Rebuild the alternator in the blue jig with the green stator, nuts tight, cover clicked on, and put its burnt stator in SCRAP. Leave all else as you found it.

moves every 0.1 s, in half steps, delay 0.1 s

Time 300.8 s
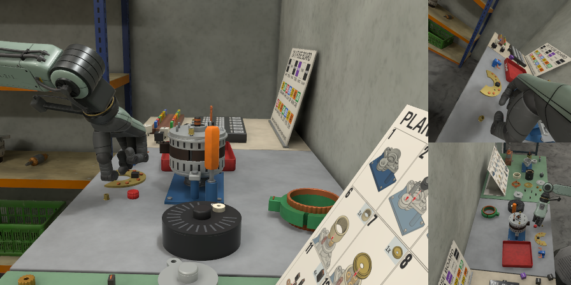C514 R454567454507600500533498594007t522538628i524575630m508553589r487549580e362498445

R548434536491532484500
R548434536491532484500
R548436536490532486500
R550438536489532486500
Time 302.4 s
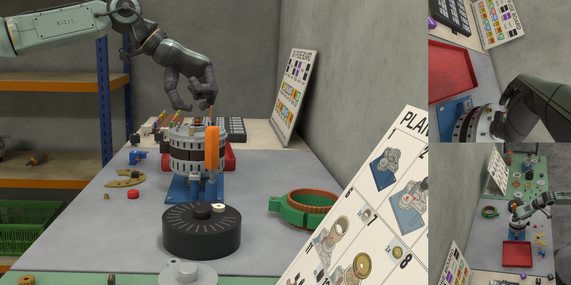C514 R492538478525589463588495547007t522538628i524575630m508553589r487549580e372497453

hold
hold
hold
R500510500
R500520500
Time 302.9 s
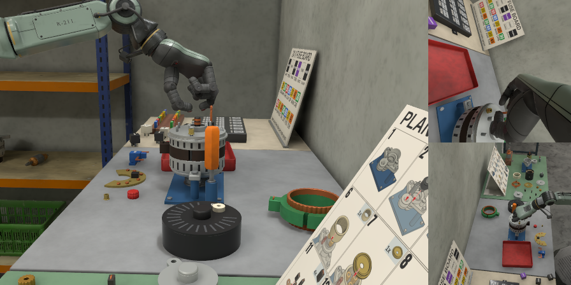C514 R492538478525589463588495547007t522538628i524575630m508553589r487549580e372497453

R498526500
R498524500
R500518500
R500514500
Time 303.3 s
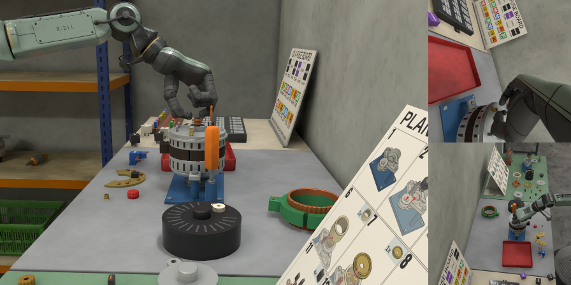C514 R491543478525589463588495547007t522538628i524575630m508553589r487549580e371497452

R500510500
R500508500
hold
hold
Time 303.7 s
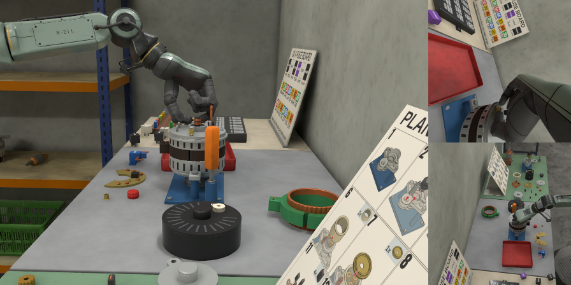C514 R491545478525589463588495547007t522538628i524575630m508553589r487549580e371497452

Rt500501500i500499500
Rt500505500i500496500
hold
Ri500496500
Rt500498500i500496500
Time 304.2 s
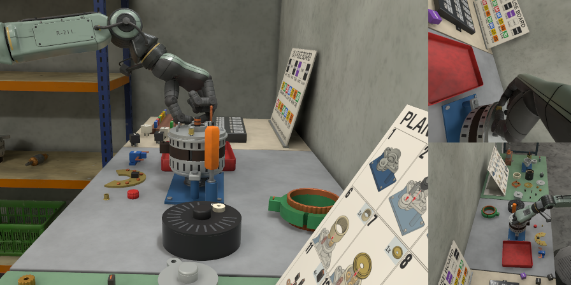C514 R491545478525589463588495547001t522542629i524571630m508553589r487549580e371497452

Ri501495500
Ri501495500
Ri501495500
Rt500502499i500499499
Rt500505498i500498498m500500498r500500497
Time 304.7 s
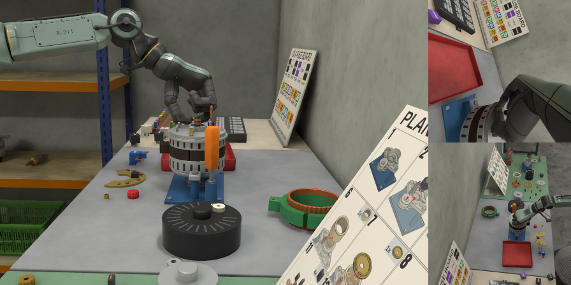C514 R492545478526589463588495547001t522539629i525566631m508553589r487549580e371497452

Rt501507498i501496497m500500496r500500496
hold
Rt501506498i501494497m500500496r500500497
Rt500503499i500496498m500500496r500500497
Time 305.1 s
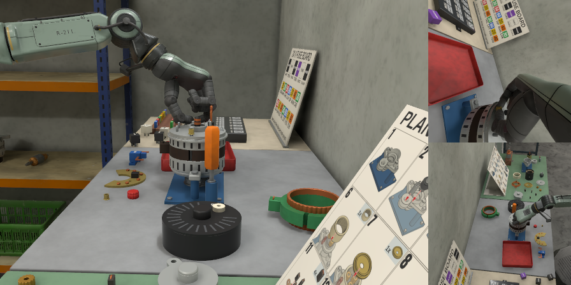C514 R491545478525589463588495547000t522542628i525566630m508553586r487549576e371497452

Rt500502500i500498499m500500496r500500497
Rm500500496r500501497
Rm500500498
Rr500501499
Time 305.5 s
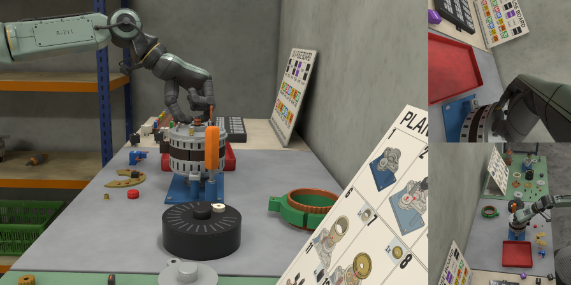C514 R491545478525589463588495547000t522542629i525566630m508553581r487549572e371497452

hold
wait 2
R500494500m500500501r500500501
R500486500
R500482502m500500502
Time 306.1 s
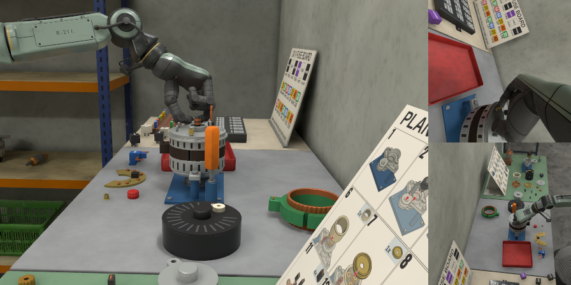C514 R491545478525589463588495547000t522542629i525567631m508553580r487550572e371497452

R500482502r500500501
R500482500
R499482496
R494480480
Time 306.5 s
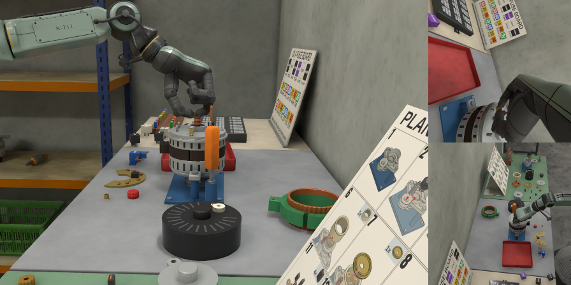C514 R491541479526589463588495547000t522542629i525567631m508553582r487550573e371497452

R485480460
R474486432
R466490410498502500500
R464496399
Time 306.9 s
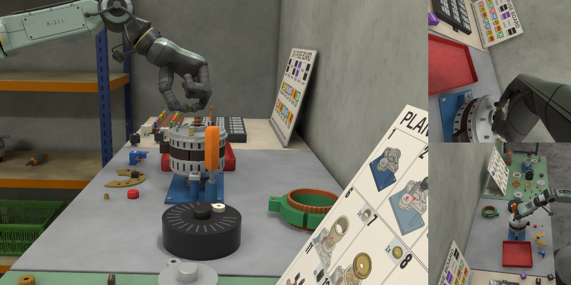C514 R488537470526589463588495547000t522542629i525567631m508553582r487550573e367498450

R464504399
R466526404
R468548412500502500500t500503498
R473572430i500497499m500500499r500500499
